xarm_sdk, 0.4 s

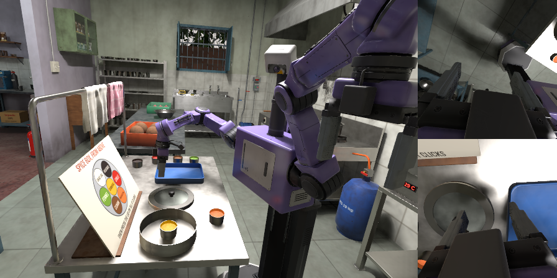R 427 -331 104, 8 -1 -100, -20 -98 -1, 78. L 340 478 453, 0 0 -100, 0 -100 0, 94. Base. Camera 684 663 573, -43 -86 -28, -90 44 6
right.set_servo_cartesian([427.1, -330.9, 103.6, -179.4, -4.7, -11.6])
right.set_gripper_position(710)
left.set_servo_cartesian([339.6, 478.5, 453.3, 180.0, 0.0, 0.0])
left.set_gripper_position(850)
base.move(0.0, 0.0, 0.0)

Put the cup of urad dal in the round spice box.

right.set_servo_cartesian([450.7, -427.7, 94.7, -180.0, -6.1, -14.9])
left.set_servo_cartesian([339.9, 478.8, 453.1, 180.0, 0.0, 0.0])
